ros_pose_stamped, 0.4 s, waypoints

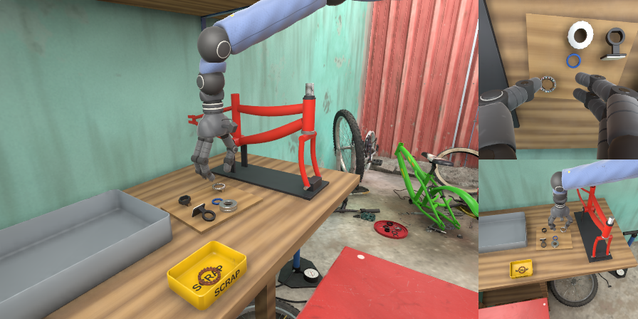R 937 -34 878, 0 0 -100, 40 91 0, 55, tips 0 -40 176, 15 38 178, -15 38 178. Base. Camera 587 672 1169, 35 -88 -32, -93 -35 -4
pose: {position: {x: 0.9375, y: -0.0335, z: 0.8778}, orientation: {x: 0.207, y: 0.978, z: -0.002, w: 0.002}}
gripper: {position: 0.0550}
thumb: {thumb_x: 0.0000, thumb_y: -0.0397, thumb_z: 0.1763}
index: {index_x: 0.0152, index_y: 0.0378, index_z: 0.1778}
middle: {middle_x: -0.0152, middle_y: 0.0380, middle_z: 0.1782}
base: {forward: 0.0000, left: 0.0000, turn_left: 0.000}

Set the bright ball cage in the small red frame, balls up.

pose: {position: {x: 0.9544, y: -0.0755, z: 0.8458}, orientation: {x: 0.214, y: 0.977, z: -0.001, w: 0.002}}
gripper: {position: 0.0553}
thumb: {thumb_x: 0.0000, thumb_y: -0.0399, thumb_z: 0.1763}
index: {index_x: 0.0152, index_y: 0.0374, index_z: 0.1777}
middle: {middle_x: -0.0152, middle_y: 0.0375, middle_z: 0.1781}
base: {forward: 0.0000, left: 0.0001, turn_left: 0.000}
